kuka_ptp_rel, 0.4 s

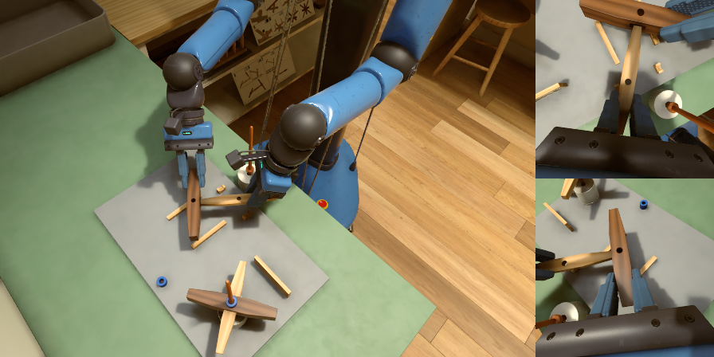R joints -16 4 94 17 -63 152, 559 -18 79, 49 42 -77, 65 -76 0, 24. L joints -7 5 101 13 -90 140, 513 109 82, 23 -26 -94, -75 -66 0, 21. Torso joints 755. Base. Camera 816 328 724, -46 -29 -84, -57 82 4

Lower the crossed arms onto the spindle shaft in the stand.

R: GRIP(0.0)
L: PTP_REL {A1 -0.31, A2 0.37, A3 -0.45, A4 -0.08, A5 0.14, A6 0.27}
L: GRIP(0.0)
